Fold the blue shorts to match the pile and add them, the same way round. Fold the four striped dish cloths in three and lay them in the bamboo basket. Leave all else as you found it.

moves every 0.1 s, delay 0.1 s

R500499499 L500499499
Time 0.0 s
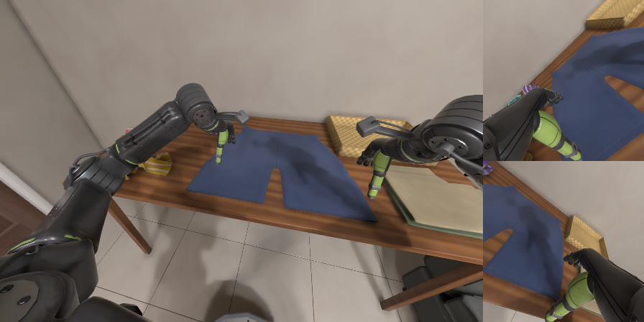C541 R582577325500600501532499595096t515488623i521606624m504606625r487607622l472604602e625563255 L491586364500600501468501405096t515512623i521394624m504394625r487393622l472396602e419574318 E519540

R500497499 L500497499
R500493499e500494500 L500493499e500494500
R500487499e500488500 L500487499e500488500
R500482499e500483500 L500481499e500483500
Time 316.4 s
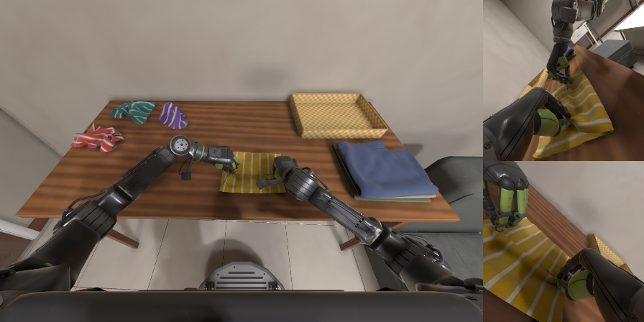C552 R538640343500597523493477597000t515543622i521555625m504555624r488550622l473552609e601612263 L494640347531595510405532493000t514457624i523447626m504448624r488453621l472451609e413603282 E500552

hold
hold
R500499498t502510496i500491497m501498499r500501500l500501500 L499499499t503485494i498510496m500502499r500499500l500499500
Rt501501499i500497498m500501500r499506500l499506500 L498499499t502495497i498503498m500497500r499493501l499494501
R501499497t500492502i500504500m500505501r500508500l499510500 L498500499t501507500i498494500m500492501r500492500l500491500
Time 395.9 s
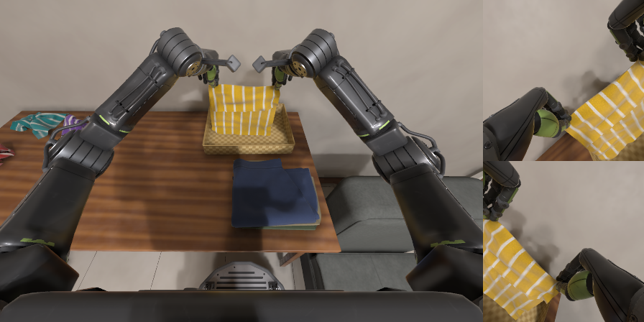C552 R532570383500593537485463592000t514537625i520549625m505549625r488546621l472549609e590573304 L482570384500593537484537408000t514459624i522452625m504449626r487453621l473451609e421570306 E500552

hold
hold
hold
hold
hold
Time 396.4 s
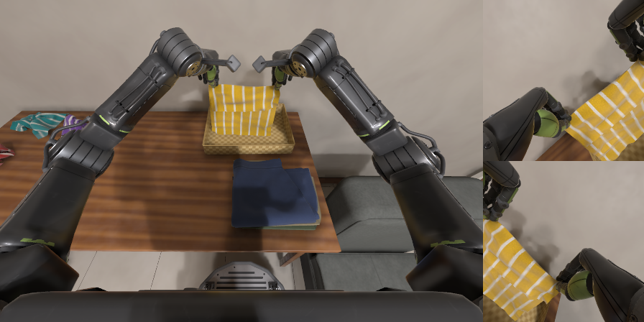C552 R532570383500593537485463592000t514537625i520549625m505549625r488546621l472549609e590573304 L482570384500593537484537408000t514459624i522452625m504449626r487453621l473451609e421570306 E500552

hold
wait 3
R501500502 L501501502
R503502505501500500500 L503503505501500500500
R506506510 L506508510
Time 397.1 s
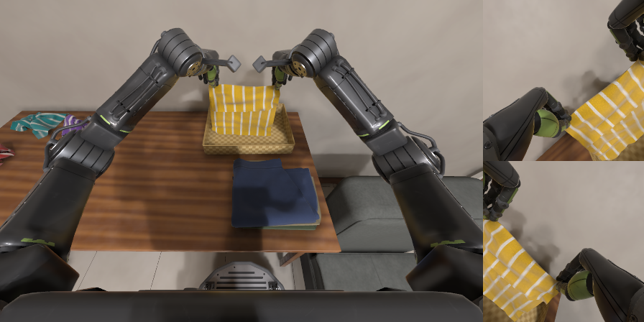C552 R532570384500593537485463592000t514537625i520549625m505549625r488546621l472549609e590573304 L482571385500593537484537408000t514459624i522452625m504449626r487453621l473451609e421570306 E500552

R508510514502500500500 L508511514502500500500
R508512516503500500500 L508514516503500500500
R507513516503500500500 L507516516503500499500
R505514516 L505516515
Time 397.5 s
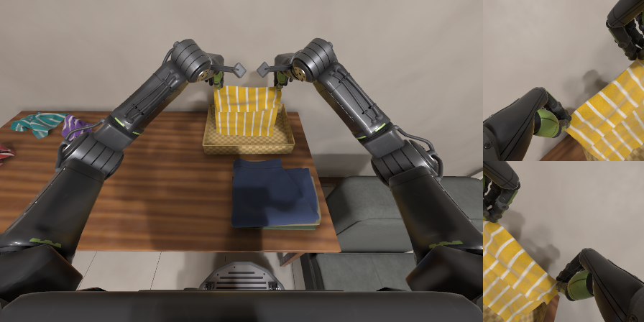C552 R535575391500592540484461591000t514537625i520549625m505549625r488546621l472549609e590574303 L485576391500592540484539409000t514459624i522452625m504449626r487453621l473451609e424572307 E500552

R504515515502500500500 L503516514503500500500
R502516514504500500500 L502518514504500500500
R501518512504500500500 L501519513504500500500
R500519512504500500500 L500519512504500500500
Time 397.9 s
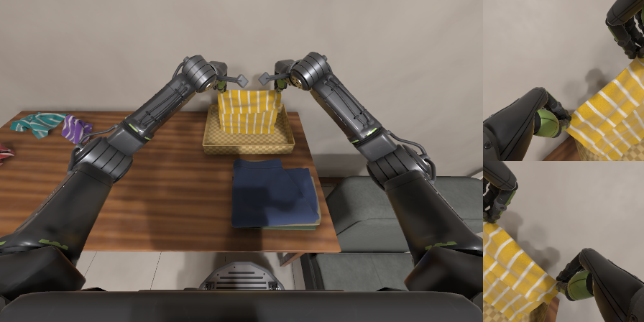C552 R537582398500590543484457589000t514537625i520549625m505549625r488546621l472549609e589577302 L487584398500590543484543411000t514459624i522452625m504449626r487453621l473451609e428575306 E500552

R500519512504500500500 L500520512504500500500
R499519513504500500500 L499519513504500499500
R499518514504500500500 L499518514503500499500
R500518515503500500500 L500517515503500500500
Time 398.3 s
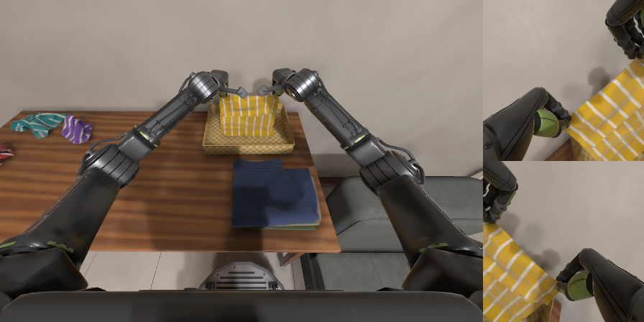C552 R537591404501588548484453587000t514537625i520549625m505549625r488546621l472549609e586582302 L486593404500588548484547413000t514459624i522452625m504449626r487453621l473451609e430580306 E500552

R500517515503500500500 L500517515504500500500
R500517515504500501500 L499518515504500500500
R500517515504500500500 L500517515503500500500e513500502
R500517515503500500500 L500516516503499500500e516499503
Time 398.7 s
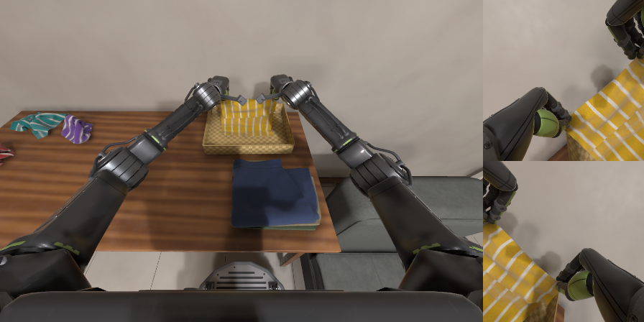C552 R537599412500586552484449584000t514537625i520549625m505549625r488546621l472549609e582584302 L487601412500586552484551416000t514459624i522452625m504449626r487453621l473451609e435582305 E500552

R499517515503500500500 L500516516504499500500e518500503
R500518515 L500518515
R500517515502501500500 L500517515
R500516514 L500516514501500500500
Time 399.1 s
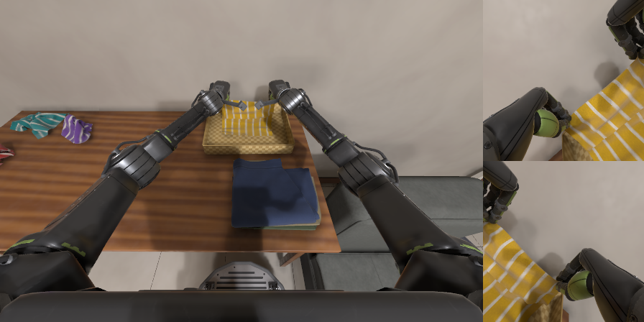C552 R537607419500584554484446583000t514537625i520549625m505549625r488546621l472549609e576585303 L487609419500584555484554417000t514459624i522452625m504449626r487453621l473451609e442582307 E500552

R500515512502500500500 L499516512502500500500t503482493
R500511509 L499511508
R500506504 L500506504
R500501501 L500501500
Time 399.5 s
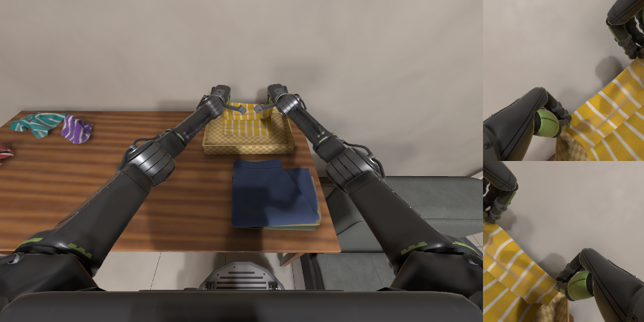C552 R537614424500583556484445582000t514537625i520549625m505548625r488546621l472549609e568583305 L487616425500583556484555418000t514458624i522452625m504449626r487453621l473451609e451580308 E500552

L499499498
hold
hold
hold
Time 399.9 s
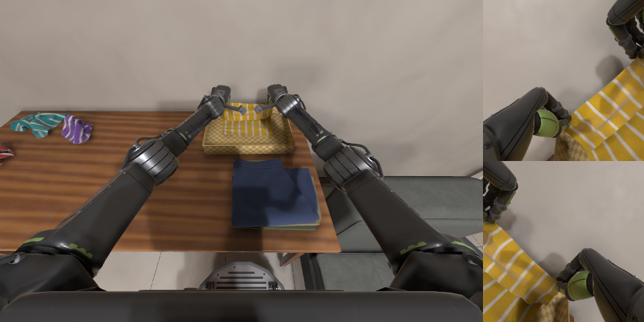C552 R537614425500583556485445582000t514537625i520549625m505548625r488546621l472549609e567583306 L487616425500583556484555418000t514458624i522452625m504449626r487453621l473451609e453579308 E500552

hold
hold
L499498496
hold
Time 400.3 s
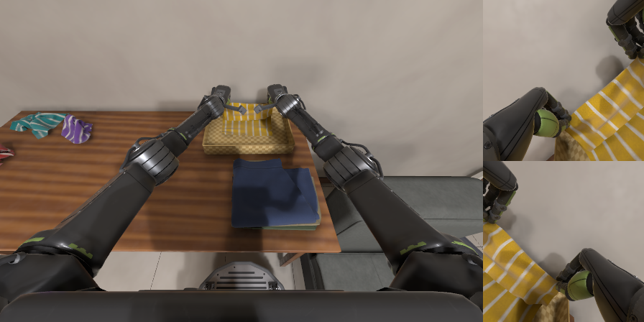C552 R537614425500583556485445582000t514537625i520549625m505548625r488546621l472549609e567583306 L487616425500583556484555418000t514458624i522452625m504449626r487453621l473451609e453579308 E500552

hold
hold
R500499498
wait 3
R499501498 L499501498
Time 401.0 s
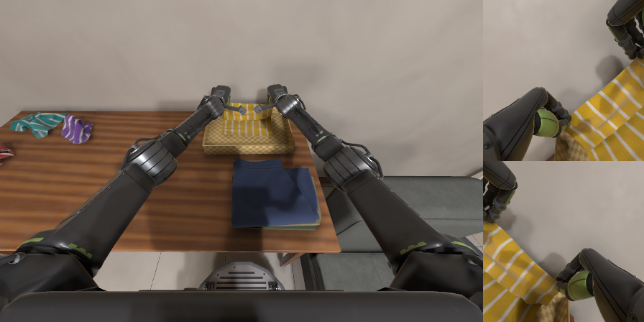C552 R537614425500583556485445582000t514537625i520549625m505548625r488546621l472549609e567583306 L487616425500583556484555418000t514458624i522452625m504449626r487453621l473451609e452579308 E500552

R499505497 L499505497
R499509495 L499508496
R499511493 L499510494
R498509489 L499508491
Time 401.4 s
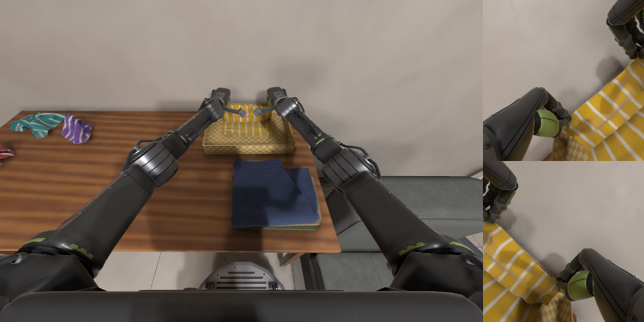C552 R536617424500583556484445582000t514537625i520549625m505548625r488546621l472549609e566584305 L486619424500583556484555418000t514458624i522452625m504449626r487453621l473451609e453580308 E500552

R499505485499500500500 L498505486499500499500
R500504482e515510492 L498503483
R500503481498500500500 L499503481499501500500
R500505482 L500504483498501500500
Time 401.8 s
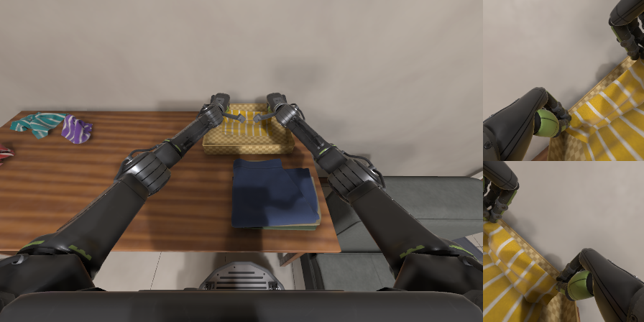C552 R536620418500583555485446582000t514537625i520549625m505548625r488546621l472549609e571590302 L486622419501583555484555418000t514458624i522452625m504449626r487453621l473451609e447586305 E500552

R499507483498500500500 L500506484498500500500
R500508484498500500500 L500508486498500500500
R500508485498500500500 L500508487498500500500
R500510486498500500500 L499509487498500500500
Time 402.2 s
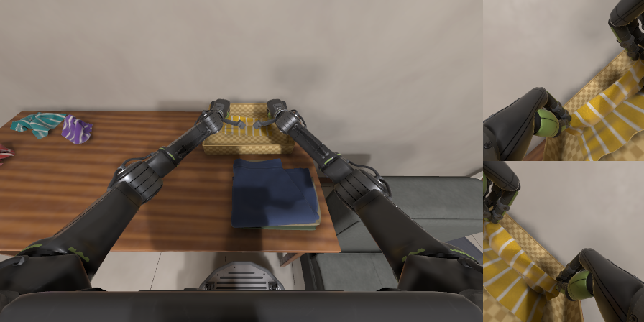C552 R536624411500585553485448584000t514537625i520549625m505548625r488546621l472549609e576594298 L486626413501585553484552416000t514458624i522452625m504449626r487453621l473451609e441591302 E500552

R499510487498500500500 L500509488498500500500
R500512488498500500500 L500510489498500500500
R500513489498500500500 L500510490498500500500
R500513490498500500500 L499512490498500500500
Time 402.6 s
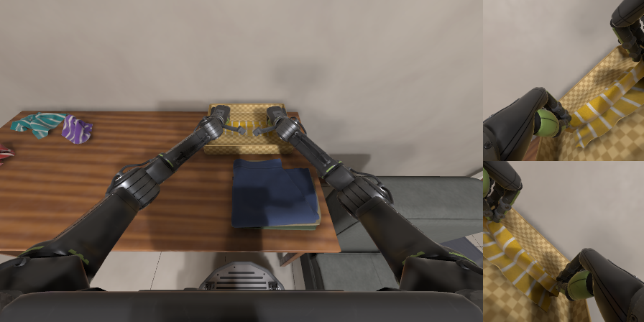C552 R536630406500587550485451586000t514537625i520549625m505548625r488546621l472549609e578598295 L486630408501586550484550415000t514458624i522452625m504449626r487453621l473451609e439594300 E500552

R500513490498500500500 L500512491498500500500
R500514491497500500500 L500512492497500500500
R500512493497500500500 L500511494497500500500
R500509495 L500508495498500500500
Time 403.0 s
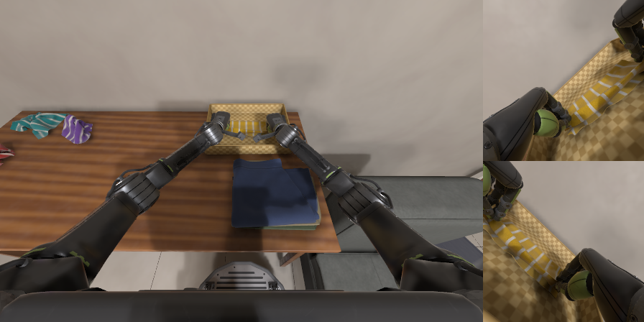C552 R536636403500588547485454587000t514537625i520549625m505549625r488546621l472549609e579601292 L486636405501588547484546413000t514458624i522452625m504449626r487453621l473451609e438597298 E500552

R499506496499500500500 L500505497e500498502
R499502498 Le500497502
L499499499
hold
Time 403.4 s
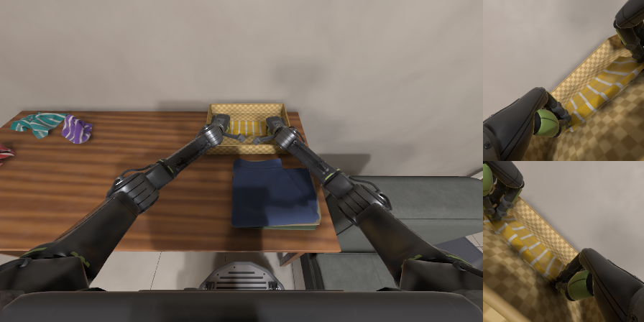C552 R536638402500589545485455588000t514537625i520549625m505549625r488546621l472549609e578602292 L486638404501589546484545412000t514458624i522452625m504449626r487453621l473451609e438597298 E500552

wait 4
L500499500
hold
hold
hold
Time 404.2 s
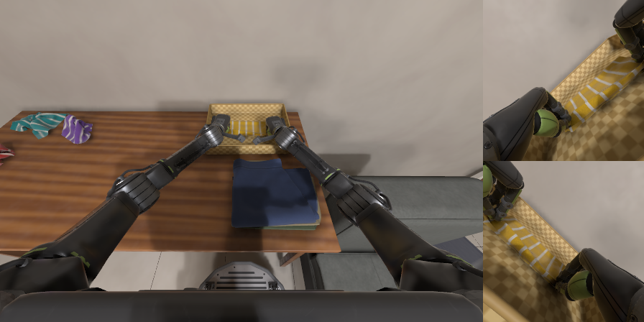C552 R536638402500589545485455588000t514537625i520549625m505549625r488546621l472549609e578602292 L486638404501589546484545412000t514458624i522452625m504449626r487453621l473451609e438597298 E500552

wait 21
R500499498
Rt502517494i500493497m500499498r499503501l500503501 Lt502487495i498506497m501505497r500498501l499497500
R501499498t502506498i500503500m499506500r499509501l499508501 L500499498t501498498i500496500m500497498r500491501l497492501
R500499498t501496499i500508499m499512500r500510500l500512501 L499499497t501508500i500488501m500490499r500490500l499488500
R500500498t501494500i500512501m500513501r500512500l500511500 Lt501512501i500489500m500490499r500488500l500487500
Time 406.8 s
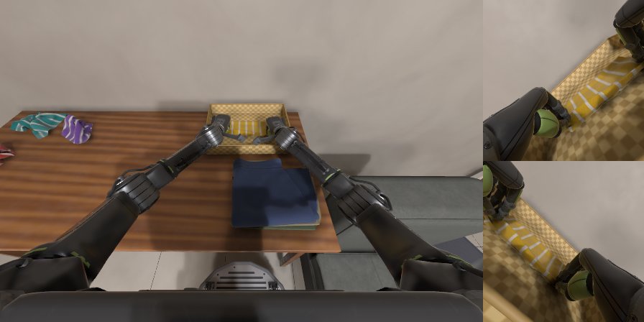C552 R536639402500589546485455588000t514537625i521550626m504552624r487552622l472554610e579602292 L486639404501589546484545412000t514458623i522449625m504446625r487448622l471446610e438597298 E500552

R500499498t501492500i500517500m500508501r500509500 L499499498i499490500m500492500r500491500l502493499
Rt500496500i500509500r500506500l501505499 Lm500497500l501495500
R500498498t500499500i500502499 Lt500501500
R499496497i500498500 L500495497
